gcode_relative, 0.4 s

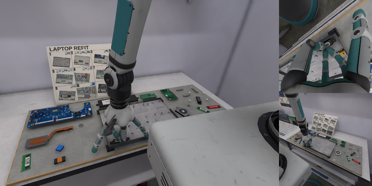R 413 220 47, 0 1 -100, 99 11 0, 11, tips 0 -14 145, 98 -32 141, 8 11 145, -8 11 145, -98 -32 141. Base. Camera -6 292 501, 81 -27 -52, -29 -96 5

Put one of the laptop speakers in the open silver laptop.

G91 G1 X0.1 Y0.2 Z-0.7 A0.0 B0.0 C0.0 S26.5
M100 (thumb) 0.0 -3.3 0.6
M100 (index) 6.3 -1.6 -5.0
M100 (middle) 1.2 1.2 -0.1
M100 (ring) -2.1 1.1 1.0
M100 (little) -6.1 -1.7 -5.5
